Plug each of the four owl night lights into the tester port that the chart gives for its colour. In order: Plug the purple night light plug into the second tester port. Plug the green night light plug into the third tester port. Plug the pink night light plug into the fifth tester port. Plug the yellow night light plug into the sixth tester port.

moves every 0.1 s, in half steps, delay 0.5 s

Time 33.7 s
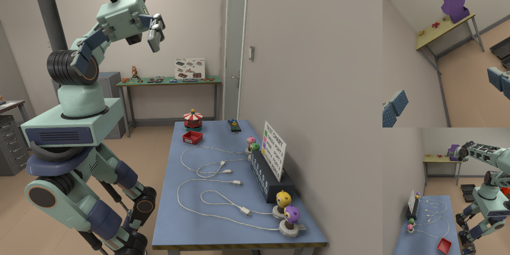C524 R469506338506547412403525507138e434473482

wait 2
R503500500
R506502500501500499500
R508504500504498496500
R511506497504498493500
R516506498506498491500
R520508500508498491500
R521508498508498489500
R524510498508498489500
R528510500510496487500
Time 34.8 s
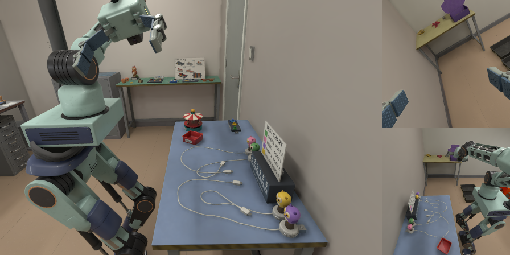C524 R470507338507549413404526507138e434472481

R533510498513496484500
R535512498514496483500
R538514501515496481500e480452461
R540514502515498481500e478450456
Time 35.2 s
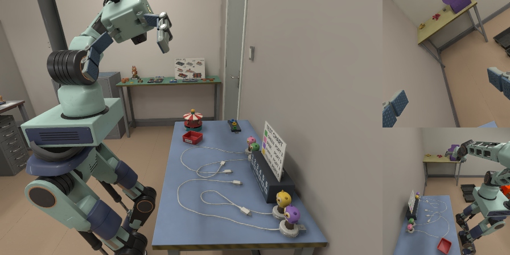C524 R474508338512552416406533507138e433467478

R542514502518498479500e480450449
R545514502521498479500e481452445
R548514502522498477500e479452438
R550514504522500477500e478452434
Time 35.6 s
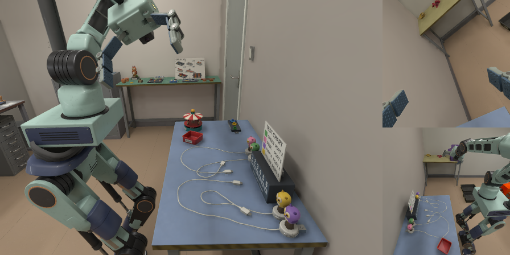C524 R481511337520558421410543508138e431458472

R550514504524500476500e478452428
R552514504525500474500e478454422
R554516505527500473500e478458417
R557516513525498477500e475462414
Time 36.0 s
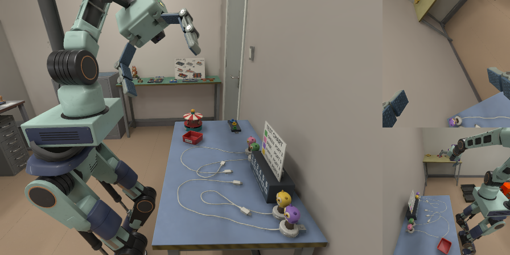C524 R490514338530564430417554514138e427448462

R561518526522490483500e471466410
R568524544517476488500e471472404
R569530559510466493500
R562536563504466496500
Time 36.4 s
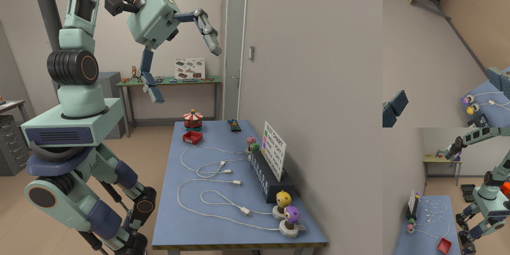C524 R501517339542569442428565525138e423438446

R549538548500472497500
R536540529500480497500
R527546515501488499500
R526554511501490501500
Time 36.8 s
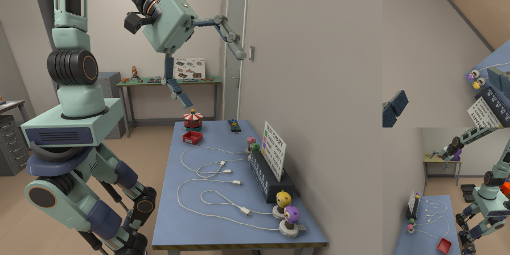C524 R514521345556572458435569531138e418431427

R526562514500490503500
R521572518499490507500e552514444
R516578521497490509500e559518457
R513584527494490509500e566522464
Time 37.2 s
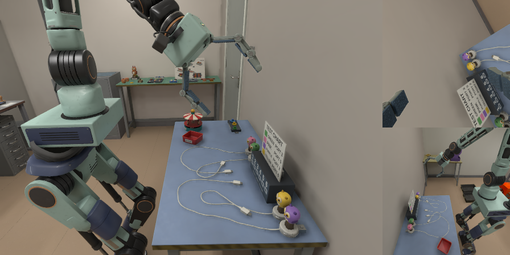C524 R525530355564571472431570518138e417429408

R509590528493488510500e573526471
R505592532492486511500e578530481
R500594534489484511500e581534492
R495592534487484513500e582536505
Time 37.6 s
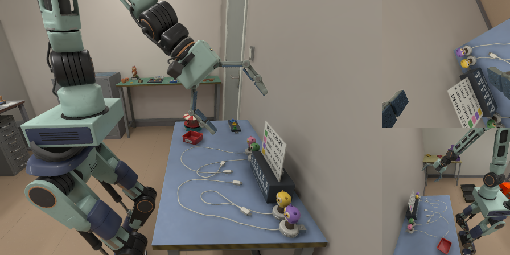C524 R530543358565573476428568513138e425431393

R490590533485482513500e584538515
R488584530483480512500e581540526
R486578528483480512500e575542537
R485572527480478512500e573544546
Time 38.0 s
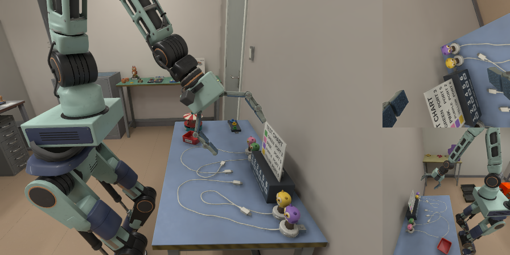C524 R532563364561576479422563503138e440437386

R482568524479478510500e569546556
R483560520477476509500e562546563
R485552519477476509500e555546567
R486544517479476507500e546546570
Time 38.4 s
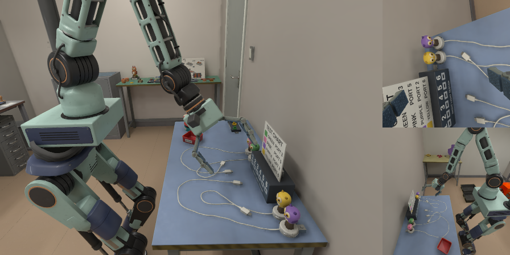C524 R531583371557579478418555485138e459446389

R489538514477474506500e540548576
R490530513477472503500e532548579
R494524511477474503500e524546579
R497518511479474502500e518544576
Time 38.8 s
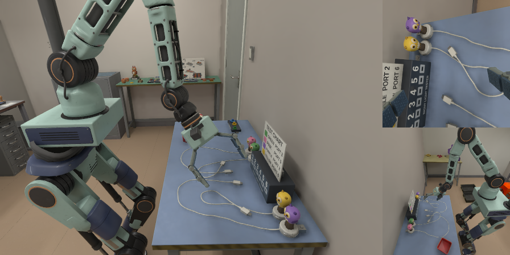C524 R527598376555580475419545462138e474456400

R502512513479474502500e511544578
R504508513480474500500e506542573
R509504514482474499500e502540572
R507500513483476500500e495538568
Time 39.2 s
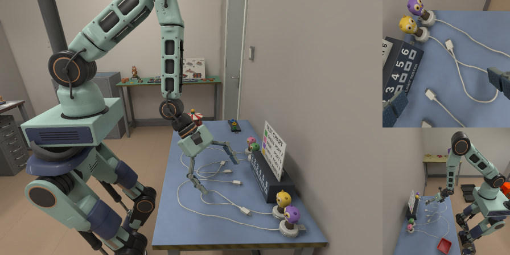C524 R525606380557578474427533440138e483466416

R509498514483478500500e491536567
R510494515486480497500e489532557
R510494515486480497500e489532551
R510494515487480499500e488528547
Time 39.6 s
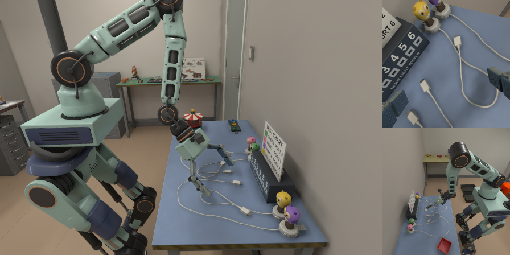C524 R525609383562574474441521422138e485476432

R510494515490482499500e488526544
R509494514491486497500e489524537
R507492513491488497500e489520531
R506494511493490499500e489516526
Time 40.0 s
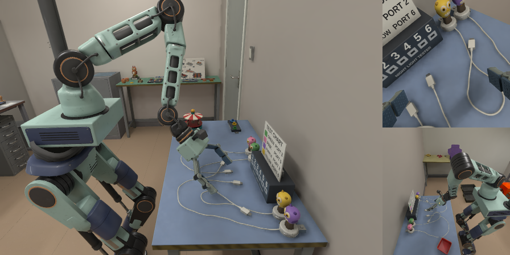C524 R527609386567571476456512411138e484483446

R506496508496492499500e492512520
R504496507496494499500e492510517
R503496503497496500500e494504511
Re497504506
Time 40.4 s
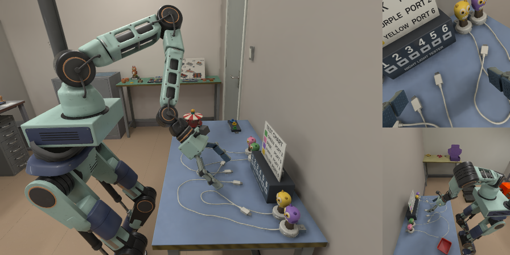C524 R529608389570568480469504405138e481489455

R500500500
hold
hold
R511510503500498500460
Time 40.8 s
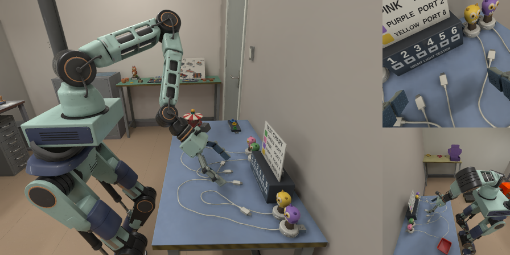C524 R530606391572567482475500403138e479492459

R520518505500498500460
R516514504500500500460
R504506501
R507514501
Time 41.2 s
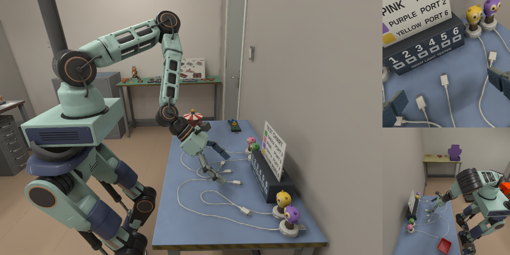C524 R530606392572567482476500403138e479492460

R516526501500498500460
R517528500500498500460
R510524498500500500460
R504518499500500500460
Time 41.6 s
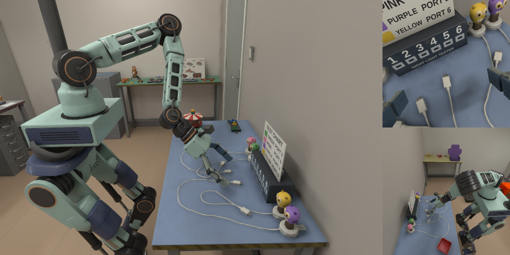C524 R533609392572567483477500403137e480494460

R503510500500500500460
R503504500500500500464
R500502500
hold
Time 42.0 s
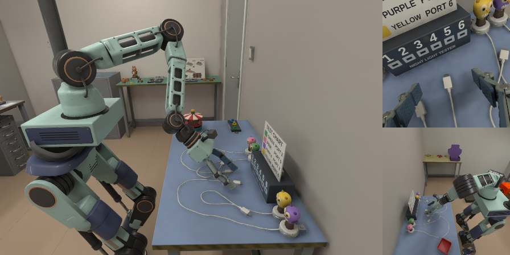C524 R536614392573567483477500403088e481499460

R500500500500500500470
hold
hold
hold
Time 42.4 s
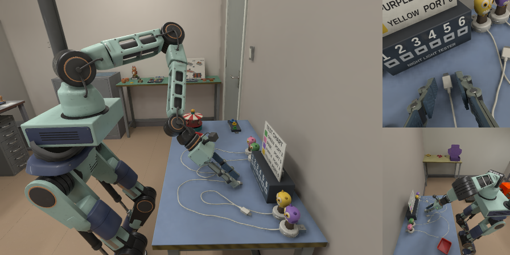C524 R537616392573567483477500403031e482501460

hold
hold
R500484503500498500500
R503470508500494500500e496466493
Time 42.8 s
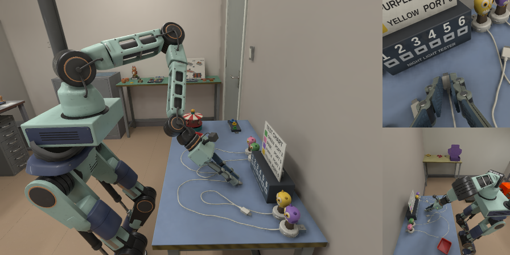C524 R537616392573567483477500403015e482502460

R510462521500486500500
R520464534500478500500
R527474541500474500500
R533486541500476500500
R534496531500484500500
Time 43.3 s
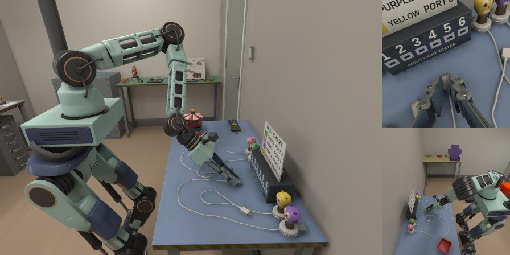C524 R537615392573567483478500402015e482500460

R530502521500492500500
R523504511
R514506503500498500500
R508504500
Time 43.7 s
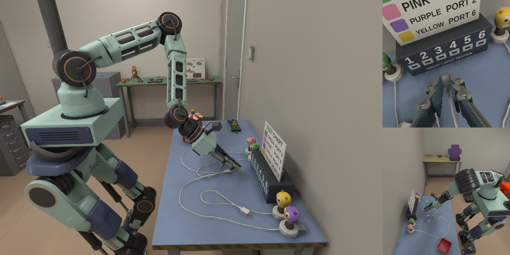C524 R540607399574567494492500400015e480493458

hold
hold
hold
R504500501
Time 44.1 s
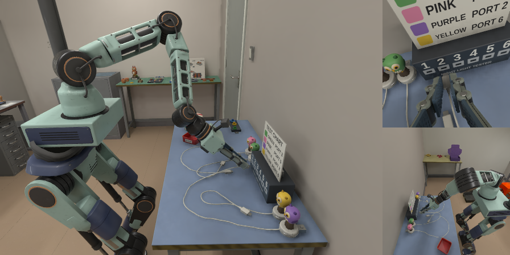C524 R547607404574567500500499400015e480493458

R508500500
R510500501
R510498501
R510500501
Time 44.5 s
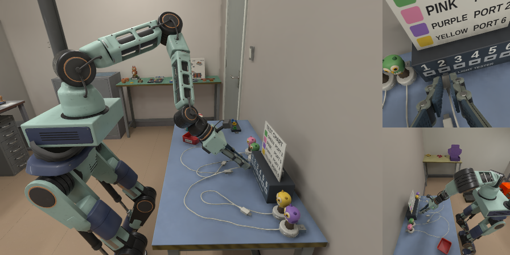C524 R548608404574567500501500400015e481493457

R511500500
R517500500
R523500500
R518500498
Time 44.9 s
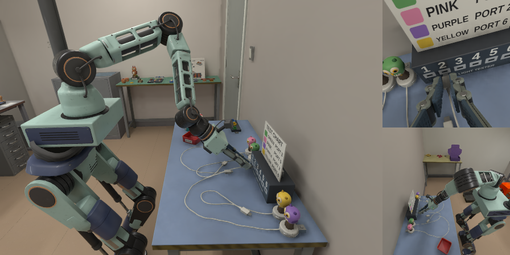C524 R550608404574567500501500400015e481493457

hold
hold
R518500501
R521500501
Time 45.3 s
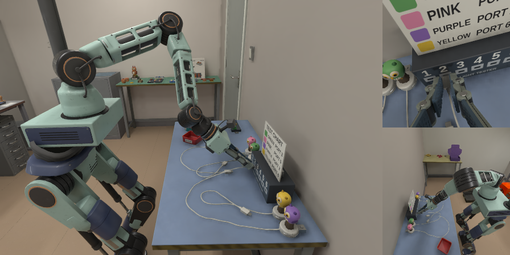C524 R552608404574567500501499400015e482493456

R516500501
R507500501
R500500500
R494500500
R494498500
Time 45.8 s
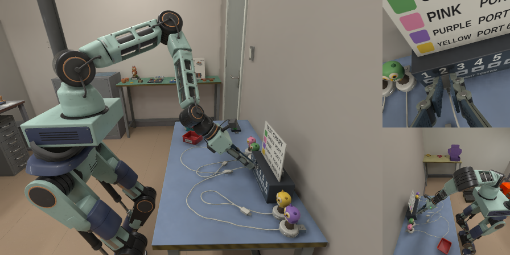C524 R552608404573568500501499400015e482492456

R494498500
hold
hold
R508498500
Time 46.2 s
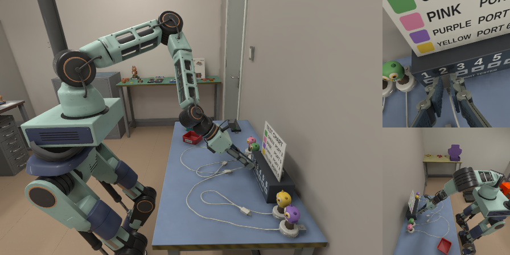C524 R552608404574567500501499400015e482493456

R518498501
R518498501
hold
R513500501
R506500500
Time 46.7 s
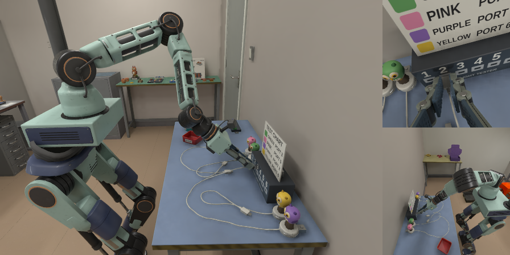C524 R552608404574567500501500400015e482493457

R501500501
R497498500
R497498500
hold
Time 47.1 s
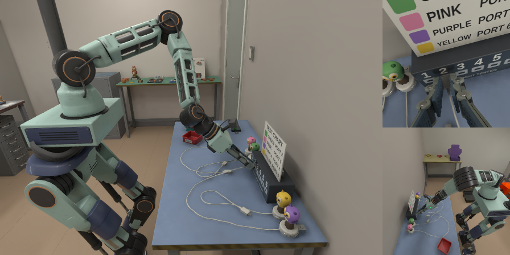C524 R552608404573568500501499400015e482492456

hold
R497498500500500500510
R497498500500500500504
hold
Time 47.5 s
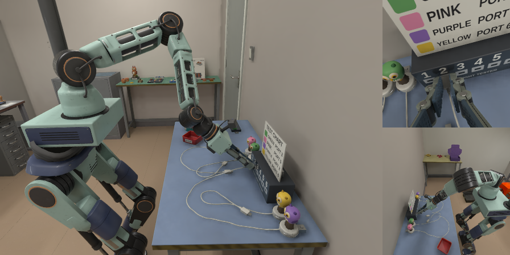C524 R552608404574567500501500400015e482493457

hold
hold
hold
R487484502500496500500
R476470505500490500511
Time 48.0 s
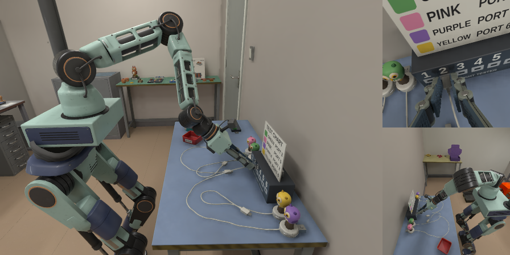C524 R552608404574567500501500400019e482493457

R470468507501480499500
R469476509500470500500
R470484507500466500500
R472488509501466501500
R473492510501466501500
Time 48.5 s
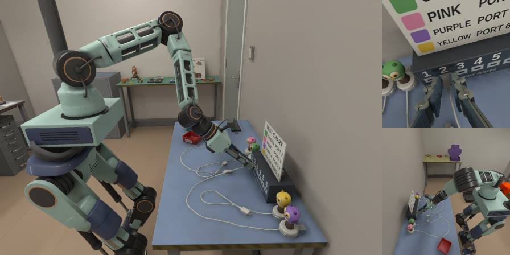C524 R551606404574567501502499400019e481492457

R473494510500466500500
R473496510500464500500
R473498510501464501500
R473500510501466501500
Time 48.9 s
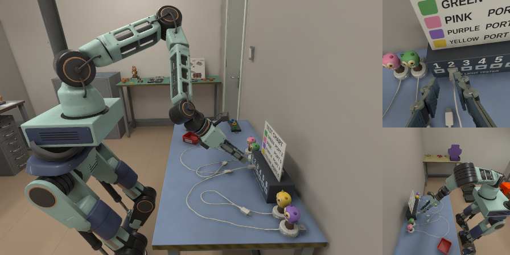C524 R544601406573567515521499402030e482489453

R475502512503466500500
R473506513501466501500
R473510513500466500500
R476520516500468500500
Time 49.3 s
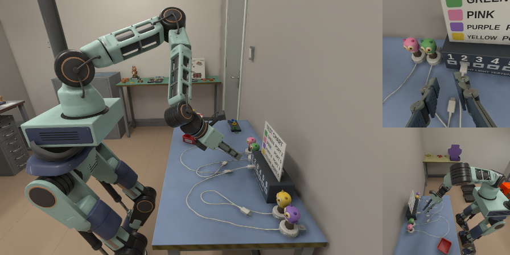C524 R538599408566567533546499411030e486491447

R485526516500472500500
R493518510501482501500
R497506503
hold
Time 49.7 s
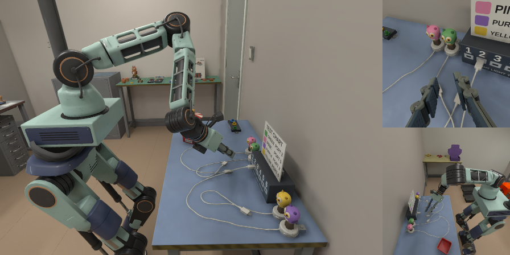C524 R532600411555567550567500426030e490495442

hold
R504514507499500499497
R509528514
R512536517
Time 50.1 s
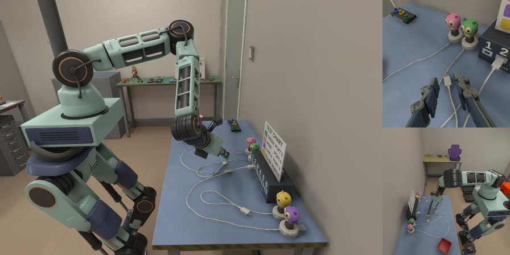C524 R528604414544567560581500441030e493501439

R513538515
R510536513500502500500
R507528510
R503520506
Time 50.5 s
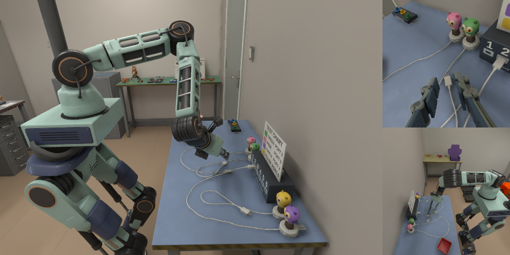C524 R528605414544567560581500441028e493502439

R501512504500500500500
hold
R499502501
R497500500500500500473
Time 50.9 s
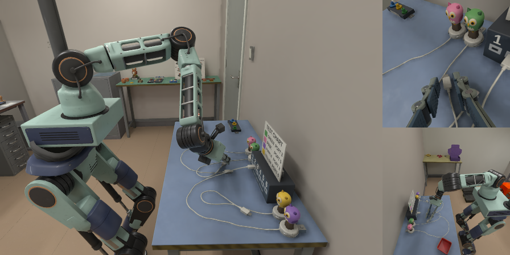C524 R531613418544567560581500441027e493507440

hold
R500500500
hold
hold
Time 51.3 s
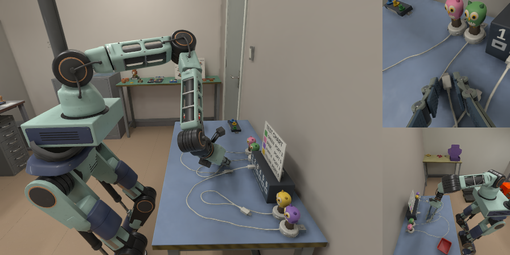C524 R531616419544567560581500441027e494509440

hold
R501482496500504500500
R503464491500510500500
R505458486500520500500e489460511
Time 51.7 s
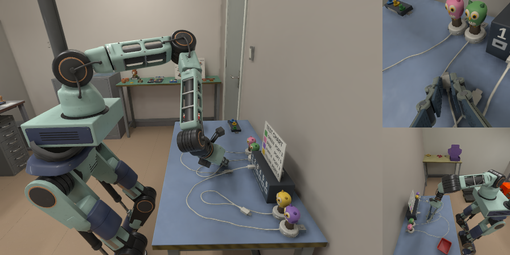C524 R531616419544567560581500441016e494509440

R508462480500530500500e486460514
R510470473500536500500e486462514
R511478472500536500500
R511484472500536500500
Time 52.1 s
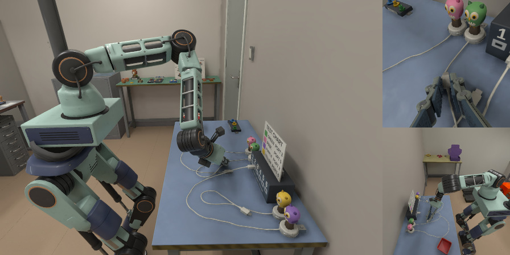C524 R531615418545567559580500440015e493508440

R511488469500536500500
R512490470499536499500
R514494472499536499500
R515498470499536501500
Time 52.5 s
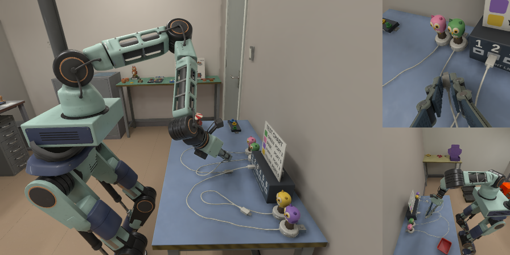C524 R533606414556567549566500425015e491499443

R518500467499536501500
R525504466500536500500
R529508467500534500500
R532514473500524500500
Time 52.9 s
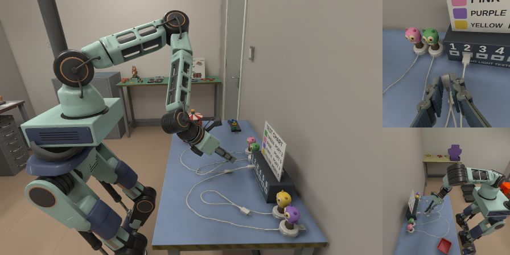C524 R535603407567567532543500410015e488493445

R534516483499514499500
R528516491
R517512497
R510506498
